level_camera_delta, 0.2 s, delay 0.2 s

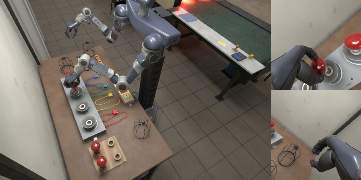R -487 839 1222, -27 94 -21, -75 -34 -57, 20, tips 15 29 124, 24 65 126, 7 64 125, -10 40 66, -21 39 59. L -391 944 786, 0 100 0, 92 0 39, 51, tips 15 -13 124, 24 -79 125, 7 -80 125, -10 -43 56, -22 -42 51. Base. Camera 1117, 5 78 62, 100 -6 0

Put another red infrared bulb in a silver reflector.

R500500500500500500501t501500500i500500500m500500500r500500499l500500500 L502500499500500500485t500482497i500509499m499509498r500501501l500500500
